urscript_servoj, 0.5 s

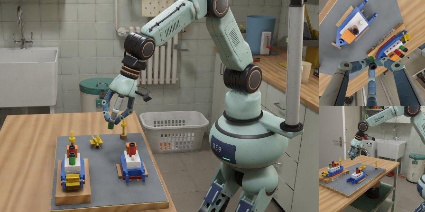R joints -7 23 86 -11 45 20, 606 41 207, 34 -9 -94, 93 -9 35, 14, tips 0 -13 145, 13 8 146, -14 8 146. Torso joints 273. Base. Camera 1234 1145 676, -56 -76 -31, -81 58 3
servoj([-0.1200, 0.3979, 1.4929, -0.2004, 0.7841, 0.3438])
rq_move(230)
set_thumb([0.000, -0.013, 0.145])
set_index([0.013, 0.008, 0.146])
set_middle([-0.014, 0.008, 0.146])
set_torso([0.273])
set_base([0.000, 0.000, 0.0000])

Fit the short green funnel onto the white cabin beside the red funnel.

servoj([-0.2041, 0.4113, 1.5774, -0.1069, 0.7474, 0.1917])
rq_move(255)
set_thumb([0.000, -0.006, 0.142])
set_index([0.002, 0.003, 0.141])
set_middle([-0.003, 0.002, 0.140])
